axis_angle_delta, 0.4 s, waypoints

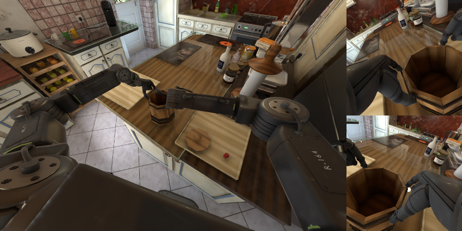R 540 174 157, 11 43 -90, 97 -24 0, 47, tips 11 -3 105, 11 78 106, 5 37 53, -9 36 47, -18 35 43. L 569 300 157, -7 -27 -96, -97 24 0, 41, tips 10 -5 105, 10 -79 106, 6 -38 53, -8 -36 47, -18 -35 43. Base. Head 18 52. Camera 126 26 611, 58 19 -79, 31 -95 0

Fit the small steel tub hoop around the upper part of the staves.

right position: 0.0 0.2 -1.7; rotation: 0.90 -0.27 0.35 0.2; gripper: 3.2; thumb: 0.6 1.3 0.2; index: 0.3 -1.5 0.1; middle: 0.0 0.0 0.0; ring: 0.0 0.0 0.0; little: 0.0 0.0 0.0
left position: -0.1 -0.3 -1.6; rotation: -0.86 -0.49 -0.14 0.2; gripper: 2.6; thumb: 0.7 -1.3 0.0; index: 0.2 1.0 0.1; middle: 0.0 0.0 0.0; ring: 0.0 0.1 0.0; little: 0.0 0.0 0.0
base: 0.0 0.0 0.0
head: -0.1 -0.1
